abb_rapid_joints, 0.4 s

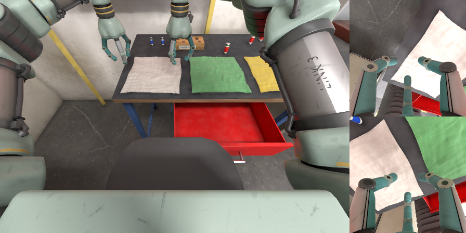R joints 117 -4 -128 45 -76 103 -25, 622 -20 893, 0 0 -100, -87 -50 0, 52, tips 0 -34 146, 29 17 147, -30 17 147. L joints 106 26 -96 57 -120 121 -41, 634 232 887, 0 0 -100, 87 -50 0, 51, tips 0 34 147, 29 -17 147, -29 -17 147. Torso joints 163. Base. Head 0 55. Camera 110 -4 1188, 56 0 -83, 0 -100 0
T_ROB_R: MoveAbsJ [117.2,-3.8,-127.8,44.8,-75.9,102.5,-24.8], vmax, fine, tool0;
T_ROB_R: g_MoveTo 51.9;
T_ROB_R: Set_thumb [0.0,-34.0,146.3];
T_ROB_R: Set_index [29.4,16.6,146.6];
T_ROB_R: Set_middle [-29.5,17.1,146.7];
T_ROB_L: MoveAbsJ [106.4,26.3,-96.1,57.2,-120.2,121.3,-40.6], vmax, fine, tool0;
T_ROB_L: g_MoveTo 51.5;
T_ROB_L: Set_thumb [0.0,34.1,146.7];
T_ROB_L: Set_index [29.0,-16.9,146.5];
T_ROB_L: Set_middle [-29.0,-16.9,146.5];
Set_torso [162.8];
Set_base [0.0,0.0,0.0];
Set_head [-0.1,55.1];

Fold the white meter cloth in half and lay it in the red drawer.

T_ROB_R: MoveAbsJ [117.1,-3.9,-127.9,44.8,-75.9,102.7,-24.8], vmax, fine, tool0;
T_ROB_R: Set_thumb [0.0,-34.1,146.2];
T_ROB_R: Set_index [29.5,16.5,146.5];
T_ROB_R: Set_middle [-29.6,17.2,146.6];
T_ROB_L: g_MoveTo 51.7;
T_ROB_L: Set_thumb [0.0,33.8,146.2];
T_ROB_L: Set_index [29.3,-17.0,146.6];
T_ROB_L: Set_middle [-29.3,-17.0,146.6];
Set_base [0.6,0.7,0.0];
